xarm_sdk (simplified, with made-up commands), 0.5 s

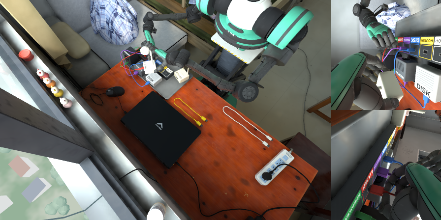R 439 -373 66, 87 3 -49, -4 100 0, 0, tips 18 39 105, 20 53 107, 6 44 63, -10 43 56, -22 42 51. L 485 -203 147, 55 -39 -74, 53 84 -5, 55, tips 16 -13 124, 21 -83 125, 4 -83 125, -13 -79 122, -27 -78 109. Base. Camera 838 285 878, -26 -32 -91, -72 69 -3
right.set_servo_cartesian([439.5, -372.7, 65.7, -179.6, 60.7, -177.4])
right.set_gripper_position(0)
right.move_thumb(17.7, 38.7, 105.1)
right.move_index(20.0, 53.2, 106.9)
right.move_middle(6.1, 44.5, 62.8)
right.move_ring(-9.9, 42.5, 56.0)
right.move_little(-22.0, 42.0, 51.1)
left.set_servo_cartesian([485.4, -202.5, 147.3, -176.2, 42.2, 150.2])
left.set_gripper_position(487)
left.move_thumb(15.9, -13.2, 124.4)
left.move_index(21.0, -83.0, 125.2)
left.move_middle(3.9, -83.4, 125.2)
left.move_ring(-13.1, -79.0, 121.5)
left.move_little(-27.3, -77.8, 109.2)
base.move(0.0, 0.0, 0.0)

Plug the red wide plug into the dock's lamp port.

right.set_servo_cartesian([440.1, -376.1, 58.8, -179.5, 60.5, -177.3])
right.move_thumb(18.8, 46.1, 101.7)
right.move_index(20.6, 44.6, 102.3)
right.move_middle(6.1, 44.5, 62.7)
right.move_ring(-10.0, 41.9, 56.2)
right.move_little(-21.2, 41.5, 51.9)
left.set_servo_cartesian([485.9, -203.4, 147.7, -176.2, 42.3, 150.2])
left.set_gripper_position(354)
left.move_thumb(18.5, -70.2, 99.5)
left.move_index(20.7, -48.8, 116.5)
left.move_middle(4.4, -62.7, 120.3)
left.move_ring(-12.5, -69.4, 119.7)
left.move_little(-27.4, -77.6, 109.2)
base.move(0.0, -0.1, 0.0)
